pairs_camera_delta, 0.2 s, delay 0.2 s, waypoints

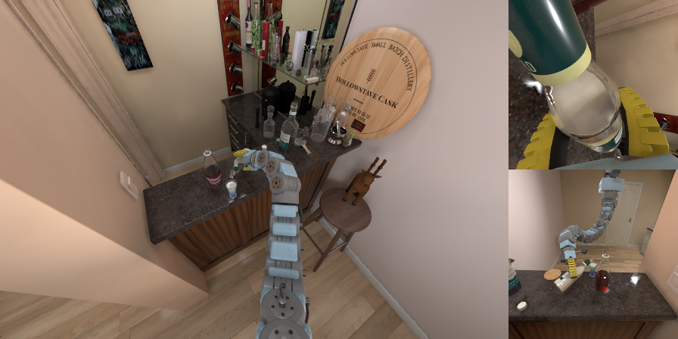R -70 -45 849, -59 -4 81, -45 -82 -36, 58. Base. Head -29 49. Camera 1759, 0 -66 -75

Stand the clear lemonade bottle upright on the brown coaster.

position x=+6 y=-4 z=-2 rotation rx=-12.6 ry=-2.5 rz=+3.9 grip=-10 | base forward=+0 left=+0 turn_left=+0.0 | head pan=-0.1 tilt=-0.2
